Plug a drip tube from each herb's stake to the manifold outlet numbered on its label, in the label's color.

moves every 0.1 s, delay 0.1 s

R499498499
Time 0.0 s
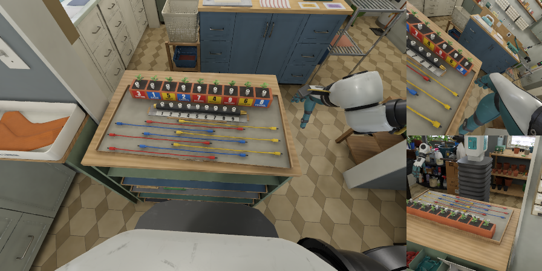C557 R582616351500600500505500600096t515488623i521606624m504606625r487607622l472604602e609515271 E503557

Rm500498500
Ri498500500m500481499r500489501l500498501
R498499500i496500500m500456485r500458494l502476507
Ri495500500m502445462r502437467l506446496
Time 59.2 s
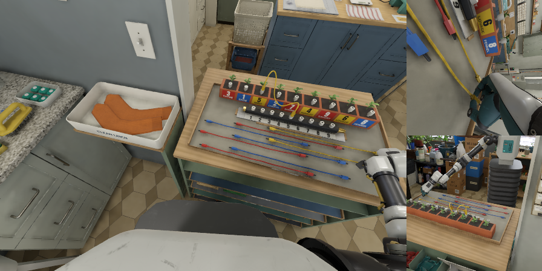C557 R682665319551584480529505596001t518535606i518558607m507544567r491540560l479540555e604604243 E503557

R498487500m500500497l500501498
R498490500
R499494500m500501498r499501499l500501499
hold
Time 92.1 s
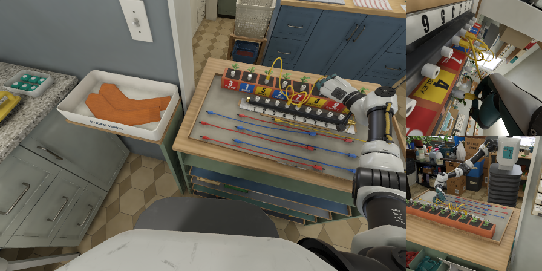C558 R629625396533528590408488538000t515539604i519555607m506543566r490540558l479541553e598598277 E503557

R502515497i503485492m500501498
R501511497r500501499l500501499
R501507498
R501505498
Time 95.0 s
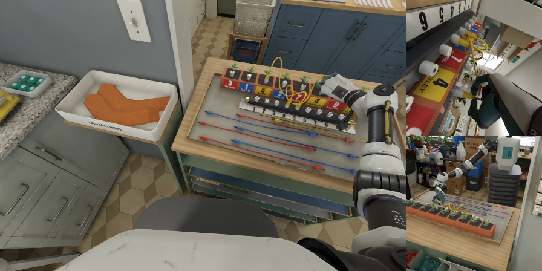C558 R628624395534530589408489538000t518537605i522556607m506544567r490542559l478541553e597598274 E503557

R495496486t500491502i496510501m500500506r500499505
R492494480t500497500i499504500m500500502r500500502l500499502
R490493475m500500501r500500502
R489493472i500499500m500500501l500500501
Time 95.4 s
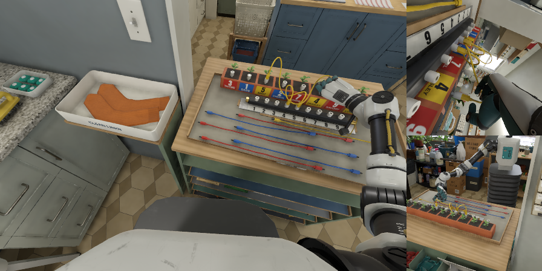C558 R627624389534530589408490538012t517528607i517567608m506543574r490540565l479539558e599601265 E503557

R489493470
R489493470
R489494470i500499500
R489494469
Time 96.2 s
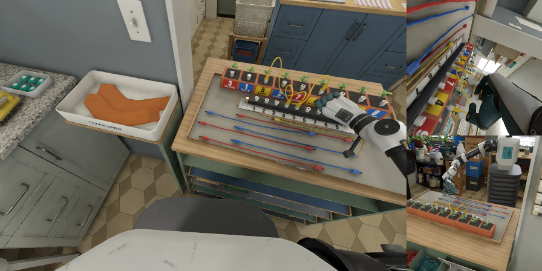C558 R614621364529534590406490534011t517528606i517565608m506543574r490540566l479539559e615589236 E503557

R510511492486501500500
R528512492486505499500
R537511490486508498500
R540508489488510497500
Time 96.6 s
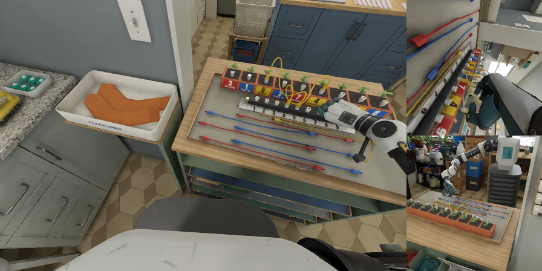C558 R620628359531551580407498537011t517528606i517565608m506543574r490540566l479539559e616587235 E503557

R541505490490511497500
R542503489491512498500
R541502489491513498500
R542501488492514498500
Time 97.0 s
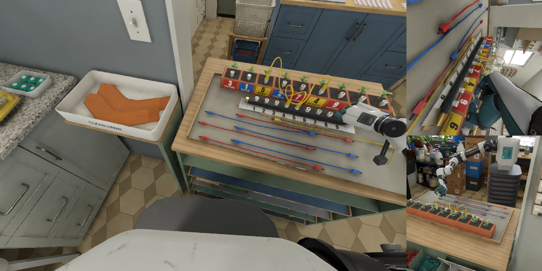C558 R639631354545561565415507552011t517528606i517565608m506543574r490540566l479539559e618584236 E503557

R543501487493514498500
R542498486495515499500
R539497487496516500500
R540496487496518500500
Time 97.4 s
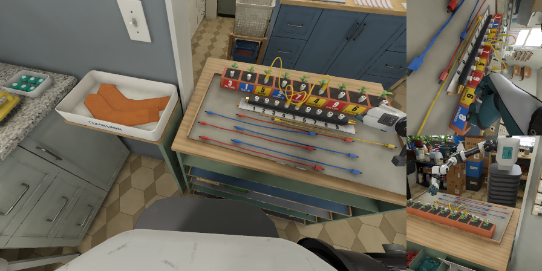C558 R659631348558566547428514568011t517528606i517565608m506543574r490540566l479539559e619582237 E503557

R539496487497521502500
R535497488499524504500
R530498490500525506500
R523499493501524506500
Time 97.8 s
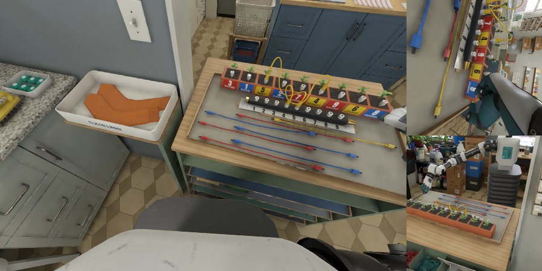C558 R676631342566571524453514587011t517528606i517565608m506543574r490540566l479539559e617585240 E503557

R517500495502523506500
R512501496503524506500
R509501496503524506500
R508500495503523505500
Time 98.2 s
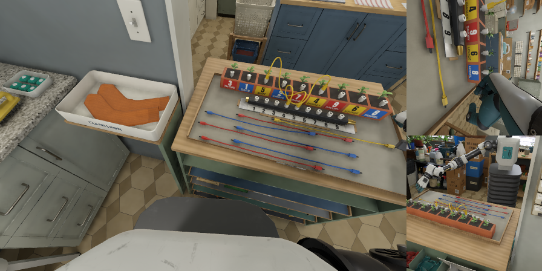C558 R684632339563577503486508599011t517528606i517565608m506543574r490540566l479539559e613590247 E503557

R507501494503523504500
R501510493502520504500
R496520491500516503500
R495523492500512503500
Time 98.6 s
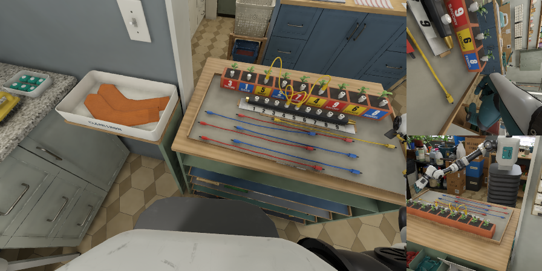C558 R686636335555582486518505598011t517528606i517565608m506543574r490540566l479539559e609594254 E503557

R496520495500510502500
R498516498500506501500
R499513499
R499507499
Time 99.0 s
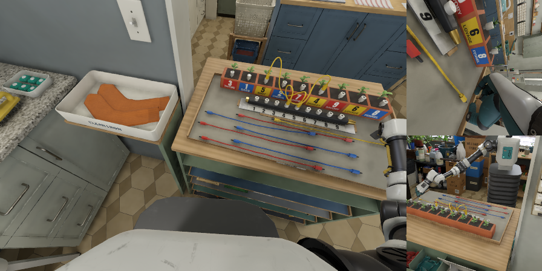C558 R685646334551584479529506595011t517528606i517565608m506543574r490540566l479539559e605599257 E503557

R498501499500500500500
hold
hold
R502505498
R504513497501500499500
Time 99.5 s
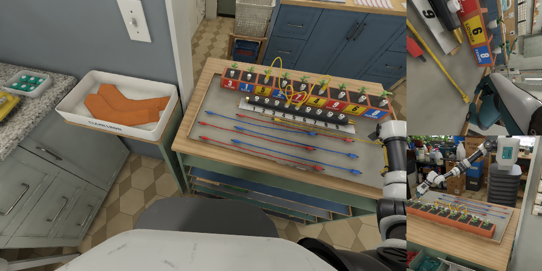C558 R685647334551584479529506595011t517528606i517565608m506543574r490540566l479539559e604599258 E503557

R503514498
R501510498
R499507499
R498505499
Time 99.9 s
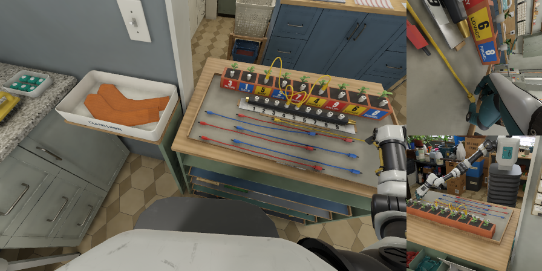C558 R687653333551583480530505595011t517528606i517565608m506543574r490540566l479539559e602600261 E503557

hold
R499499499
hold
hold
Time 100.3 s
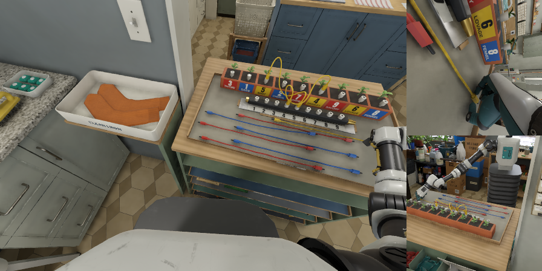C558 R687655333551583480529505595011t517528606i518565607m506543574r490540566l479539559e602600262 E503557

Rt500505500i500496501
hold
Ri500495500
Rt500502500i501495500
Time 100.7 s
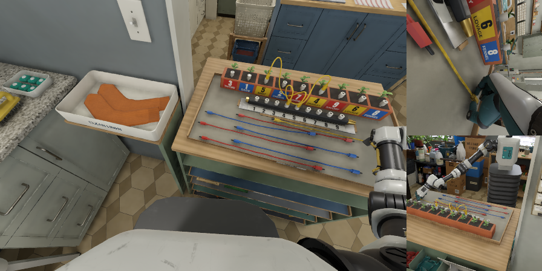C558 R687655333552583480529504595005t517532606i518563608m506543574r490540566l479539559e602600262 E503557

Ri501495500
Rt500502500i501495500
Rt501502498i501496497m500500499r500500499
Rt501511494i502488493m500500497r500500497l500500498
Rt503518488i504482487l501500497
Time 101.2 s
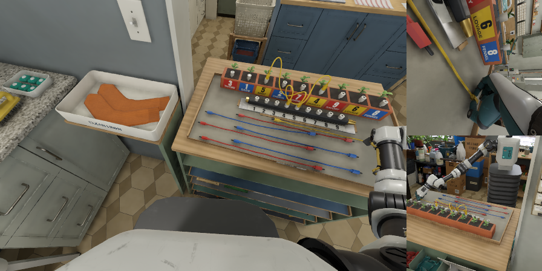C558 R687655333551583480529505595003t517534607i518559608m507543574r490540566l479539559e602600263 E503557

Rt503520487i504481487m500500497r500500497
R498498498t503522486i504480487m500500497r500500497l501501498
R498495498t502520488m500500497r500500497l501500498
R498492498m500500497r500500497l500500498
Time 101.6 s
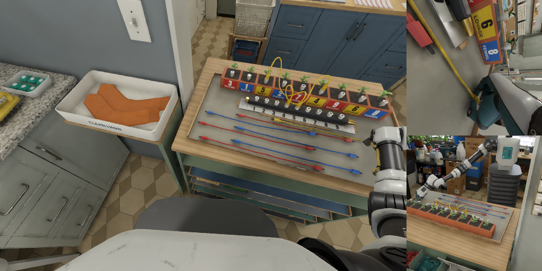C558 R687655333551583480529505595000t519536605i519558607m507543570r490540562l479540556e602600262 E503557

R499488499t501518490i503482489m500500497r500500497l500500498
R499487499t500514492i502485491m500500497l500500498
R498486499t500509495i502489494m500500497r500501497l500501498
R498485499t500508496i501490495m500500497l500501498
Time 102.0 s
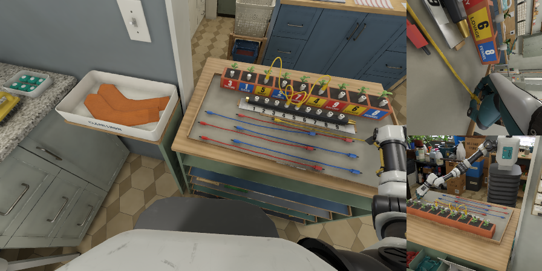C558 R687652333551583480529505595000t519536605i519558607m507543567r490540559l479540554e603600260 E503557

R499485499l500501498
R499488499m500501498r500501499
R498493499
hold
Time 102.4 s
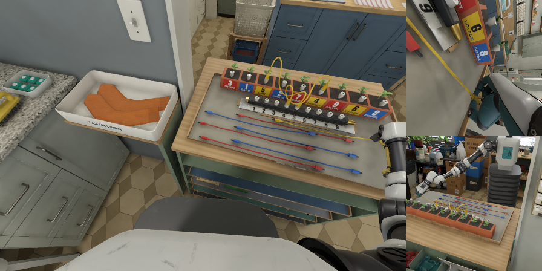C558 R687647333551583480529505595001t518535606i519558608m507544563r490541557l478541551e605599258 E503557

R499497499m500501500r499502499l500501500
hold
hold
hold
hold
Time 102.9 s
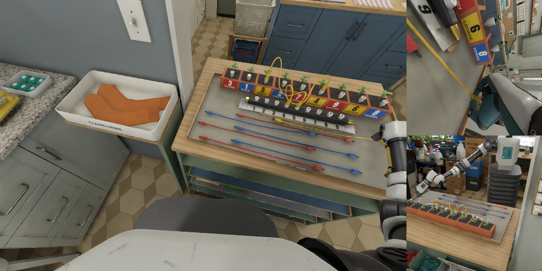C558 R687646333551583480529505595002t518535606i519558608m507545563r490543556l478542551e605599258 E503557

hold
R495486502505503505500
R491474505511506510500
R487473506515508513500t501510495i502490494
R484480507518510516500t501509496
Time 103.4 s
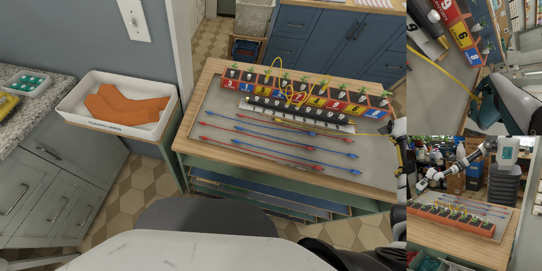C558 R684640335542590486535498594002t518535606i519558608m507545563r490543556l478542551e607596255 E503557

R484484509519511517500
R484485509519511517500
R485487509519510517500
R485488508520510517500
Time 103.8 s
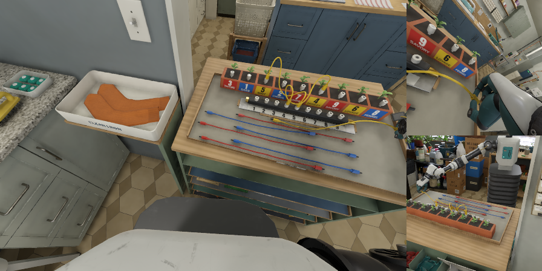C558 R678635339520598505550485585002t518535606i519558608m507545563r490543556l478542551e613592247 E503557

R485488508520511517500
R485489508519511518500
R485490508519511518500
R485490508520511517500
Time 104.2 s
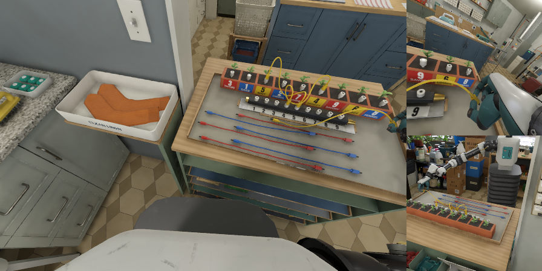C558 R670630345495593536570477568002t518535606i519558608m507545563r490543556l478542551e616587240 E503557

R484490509520511517500
R484490509519511517500
R484491511519511517500
R485492513520511518500
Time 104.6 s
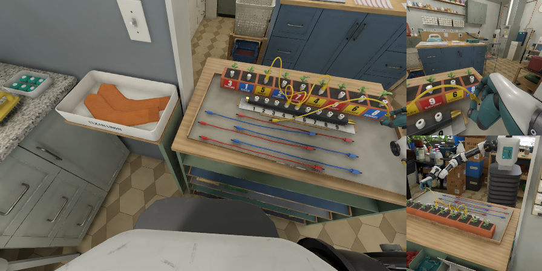C558 R663626350482576563585480549002t518535606i519558608m507545563r490543556l478542551e617586235 E503557

R488493517520511518500
R492494521519510517500
R497496527518510516500
R502499532517510514500
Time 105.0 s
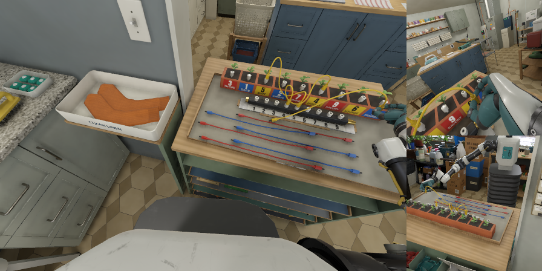C558 R659622360477549584595493530002t518535606i519558608m507545563r490543556l478542551e610597238 E503557

R506501536510506508500t501510495
R509502537503502503500t501512493i502487492
R508501532t502515492i503485491
R506502524t502517491i502484489
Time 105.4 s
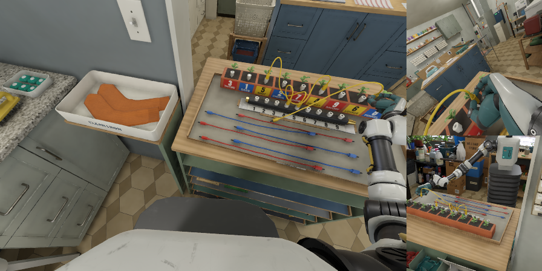C558 R663623375478535591597500523001t518535605i521557608m507545563r490543556l478542551e600604259 E503557

R504501516t503519489i502482487
R502500510t503520488i504480486
R501500505
Rt502517491i503484489m500500499
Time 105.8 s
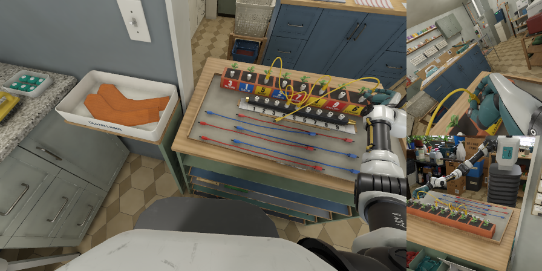C558 R665625382478536591597500523001t518535605i519557608m507545563r490543556l478542551e597599272 E503557

R498497498t502512494i503487492r500501499l500500499
Rt501508496i502491494
hold
hold
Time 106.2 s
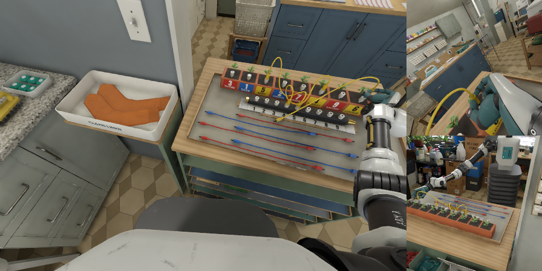C558 R665625383479536591597500523001t518535606i518557608m507545562r490543555l478542550e597598274 E503557

hold
R497497498
hold
R497497497
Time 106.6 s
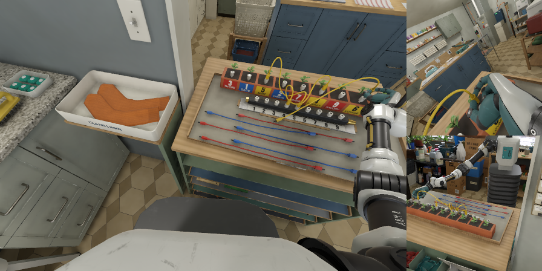C558 R665625383479536591597500523002t518535606i520557607m507545562r490544555l478542550e597598274 E503557

hold
R497497498
hold
R497499499499500501500
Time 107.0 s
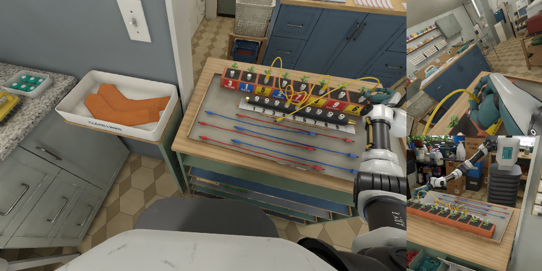C558 R665625382479536591597500523002t518535606i520557607m507545562r490544555l478542550e597599273 E503557

R498501499496500502500
R498502498495500502500
R498501498
R498501498
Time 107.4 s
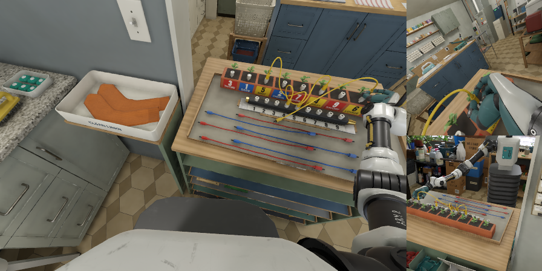C558 R665626382478540589597503523002t518535606i520557607m507545562r490544555l478542550e597598274 E503557

R497500499500500500500
R497501499
R498502498
R498502498
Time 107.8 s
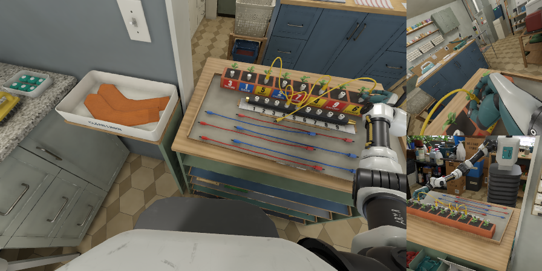C558 R665628383478540589597503523002t518535605i520557607m507545562r490544555l478542550e596598275 E503557

R498502498t502511495i501489493m500500501r500500501l501500501
Rt502514494i501487492
Rt502516492i500485490
Rt501518491i499483489
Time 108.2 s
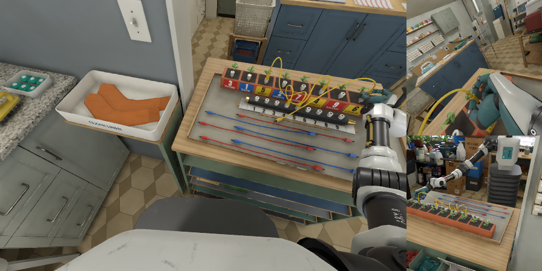C558 R665628383478540589597503523001t519535605i522557607m507545563r490543556l478542551e597598275 E503557

Rt502519489i502481487
Rt502520488i503480486
hold
hold
R496502497
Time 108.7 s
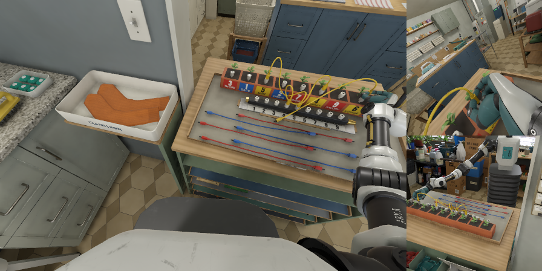C558 R665628383478540589597503523001t519536605i519558608m507545563r490543556l478542551e596597275 E503557

R496505497
R495507497
R495509497
R495510497
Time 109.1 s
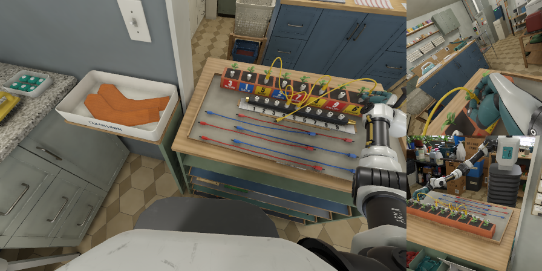C558 R665628383478539589597502523000t520536605i519558608m507545563r490543556l478542551e596598276 E503557

hold
hold
hold
R496503497t501514493i502485490
R495500497t500504498i500495497
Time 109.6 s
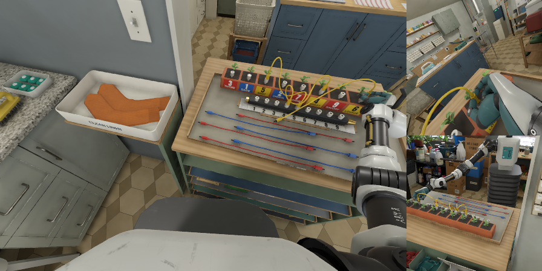C558 R665629383478540589597502523000t520536605i519558608m507545563r490543556l478542551e596597276 E503557

R496498497t500499500i500501500
R496497497t501496500i500503500
R497494498
R498489499t500498500
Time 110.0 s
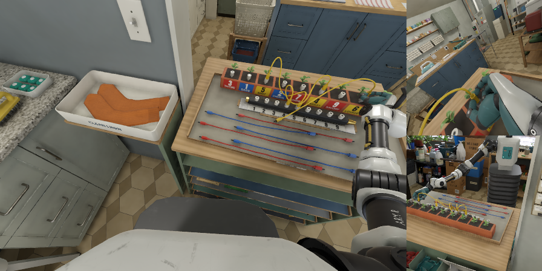C558 R664629382478540589597504523005t520533605i519561608m507545563r490543556l478542551e596598274 E503557

R499486498
R499487498
Ri499501500m500499503r500498502l500499502
Rt499500501m500499506r500499503
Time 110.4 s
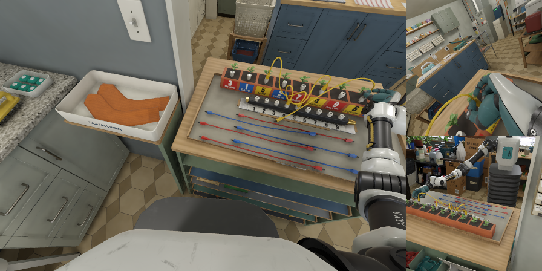C558 R665625382478540589597503523006t520532605i519561608m507545563r490543556l478542551e597598273 E503557

Rt498499501i499501500r500498506l501498506
Rm500500506r500500504l500499503
Rt499505500i500495500m500500506r500498507l501498506
hold
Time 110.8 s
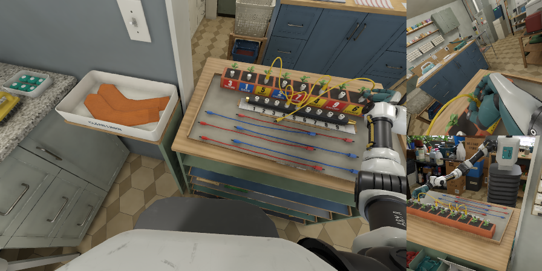C558 R665625382478540589597504523007t518531606i518562608m507544570r490542562l478540556e597598273 E503557

R498497498i501495500
Ri501495500
Ri501495500
Rt500497500i500499500
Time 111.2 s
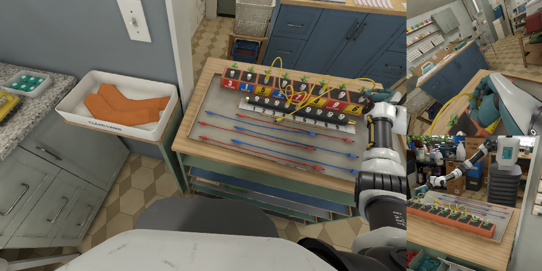C558 R665625382478540589597504523000t518536607i519556609m507544574r490540566l479539560e597598273 E503557

Rt501504497i501494496m500500499r500500498l500501499
Rt501511494i502488493m500500497r500500497l500500497
Rt502516491i503485490l501500497
R498502498m500500497r500500497l501501497
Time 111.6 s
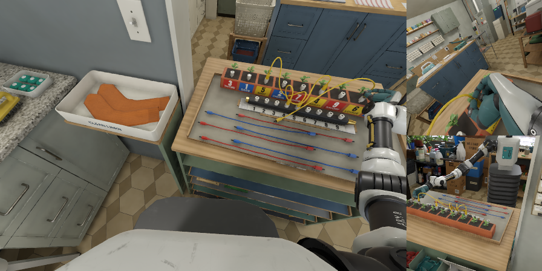C558 R665625382478540589597503523000t518536606i519554608m507544572r490540564l479539558e597598273 E503557

R499506498t501512494i502489493m500500497r500500497l501501497
R498511498t501509495i502491494m500500497r500500497
R498514498t501511495i502489494m500500497r500500497l500500498
R499517498t500512494i501488493m500500497r500501497l500500498
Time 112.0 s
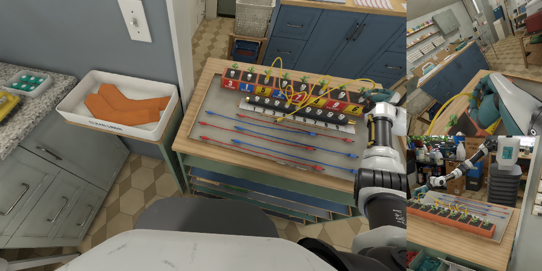C558 R666625383478539589597503523000t519537605i520553608m507544569r490540561l479540555e597598275 E503557

R499520497t500513493i502487491m500500497l500500498
R497520497t500515492i503486490m500500497r500501498l500501498
Rm500500497r500501498
R496514496i503486491m500501498
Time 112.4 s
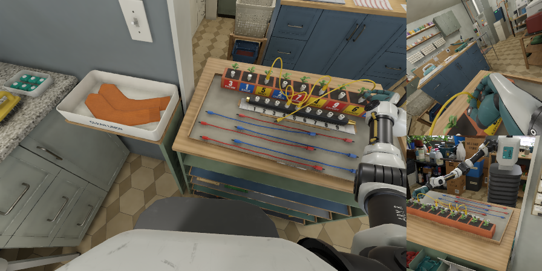C558 R667626384478538590597501523000t520537605i519553607m507544565r490541558l479540552e598596278 E503557

R496510496r500501499l500501499
R496507496
R496504496
R496504496r499501499
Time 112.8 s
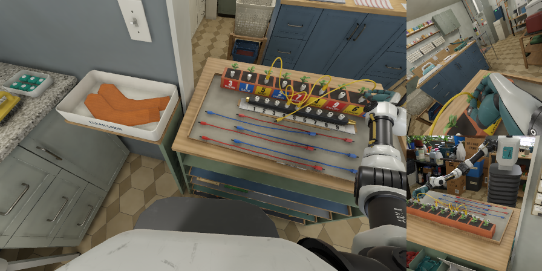C558 R666626383478539589597502523000t519537605i519553608m507545563r490542557l478541551e597597276 E503557

hold
hold
R495507496
R495511496
